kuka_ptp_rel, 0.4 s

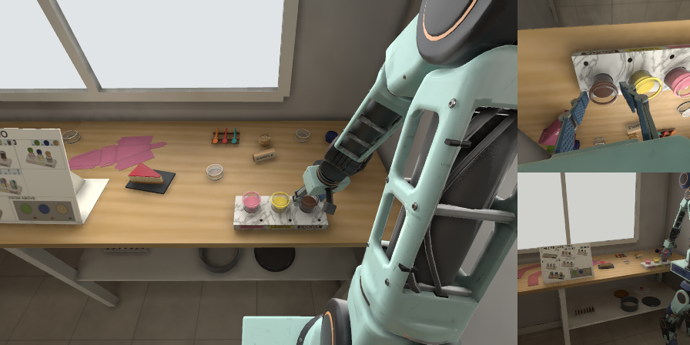R joints 11 19 4 136 30 10 -48, 437 -22 934, 29 7 -95, -21 98 1, 72. Torso joints 399. Base. Camera 0 135 1534, 67 0 -74, 0 -100 0

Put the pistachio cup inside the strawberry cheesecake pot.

PTP_REL {A1 -6.66, A2 -4.34, A3 -10.03, A4 -6.12, A5 -7.68, A6 9.19, A7 11.06}
